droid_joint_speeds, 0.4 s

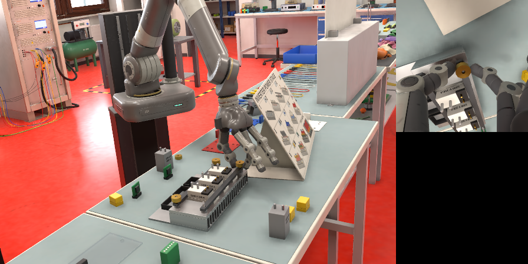R joints -20 29 -10 112 3 35 -26, 592 114 78, 15 5 -99, 93 33 16, 25, tips 0 -24 176, 30 111 167, 0 25 178, -30 110 168. Torso joints 723. Base. Camera 1642 -448 606, -87 36 -34, 41 91 -8

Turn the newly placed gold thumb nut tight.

[0.33, 0.01, 0.32, -0.04, -0.08, 0.08, -0.83, 0.97, 0.000, 0.044, -0.015, 0.000, -0.004, 0.003, 0.000, -0.065, -0.025, 0.000, 0.005, -0.002, 0.000, 0.000, 0.000, 0.000]
